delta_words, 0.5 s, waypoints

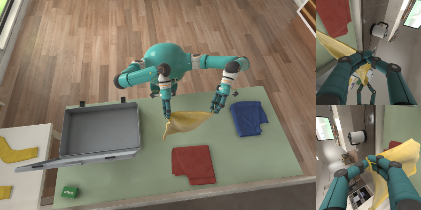R 55 771 288, 10 57 -81, -7 82 57, 0, tips 0 -6 142, 12 6 144, -12 8 145. L 307 774 319, -31 52 -79, 7 -82 -57, 0, tips 0 3 142, 12 1 142, -12 -9 146. Base. Camera 1269, 0 91 42, 100 0 0

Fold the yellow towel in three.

R right 0 tipaway 0t500520488i500486493m500483492 L right 0t500482489i500509495m500521490 B500500500
